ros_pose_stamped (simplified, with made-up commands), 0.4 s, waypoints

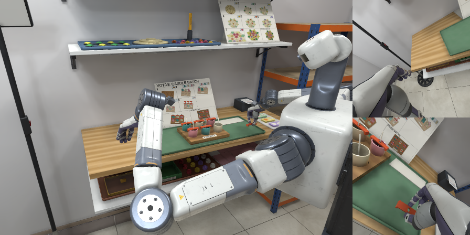R 486 -525 69, 0 -1 -100, 92 -38 1, 6, tips 15 31 124, 16 60 125, 6 44 67, -10 41 60, -21 41 54. L 539 316 236, 0 0 -100, -100 0 0, 96, tips 15 12 123, 21 -106 124, 4 -106 125, -12 -107 122, -28 -104 102. Base. Camera -95 791 675, 63 -68 -39, -73 -68 2
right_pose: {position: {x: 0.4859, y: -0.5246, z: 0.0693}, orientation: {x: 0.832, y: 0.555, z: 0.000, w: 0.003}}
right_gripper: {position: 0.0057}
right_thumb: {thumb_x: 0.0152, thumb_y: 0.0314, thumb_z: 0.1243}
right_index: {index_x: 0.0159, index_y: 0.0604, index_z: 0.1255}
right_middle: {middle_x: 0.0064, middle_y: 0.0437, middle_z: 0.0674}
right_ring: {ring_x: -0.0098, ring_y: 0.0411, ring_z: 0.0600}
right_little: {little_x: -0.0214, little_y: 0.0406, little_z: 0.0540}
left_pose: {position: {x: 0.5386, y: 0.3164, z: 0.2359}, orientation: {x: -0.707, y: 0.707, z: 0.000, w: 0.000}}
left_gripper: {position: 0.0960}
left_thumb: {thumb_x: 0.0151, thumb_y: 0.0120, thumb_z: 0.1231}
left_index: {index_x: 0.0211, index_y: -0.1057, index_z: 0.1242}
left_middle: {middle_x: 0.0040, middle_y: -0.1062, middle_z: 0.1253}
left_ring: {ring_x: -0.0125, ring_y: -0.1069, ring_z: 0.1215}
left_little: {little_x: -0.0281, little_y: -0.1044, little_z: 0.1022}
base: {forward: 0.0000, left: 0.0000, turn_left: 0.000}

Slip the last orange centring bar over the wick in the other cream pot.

right_pose: {position: {x: 0.5307, y: -0.4683, z: 0.1307}, orientation: {x: 0.832, y: 0.555, z: 0.000, w: 0.002}}
right_gripper: {position: 0.0000}
right_thumb: {thumb_x: 0.0155, thumb_y: 0.0372, thumb_z: 0.1224}
right_index: {index_x: 0.0162, index_y: 0.0555, index_z: 0.1239}
right_middle: {middle_x: 0.0063, middle_y: 0.0436, middle_z: 0.0672}
right_ring: {ring_x: -0.0099, ring_y: 0.0412, ring_z: 0.0599}
right_little: {little_x: -0.0211, little_y: 0.0406, little_z: 0.0539}
left_pose: {position: {x: 0.5388, y: 0.3166, z: 0.2357}, orientation: {x: -0.707, y: 0.707, z: 0.000, w: 0.000}}
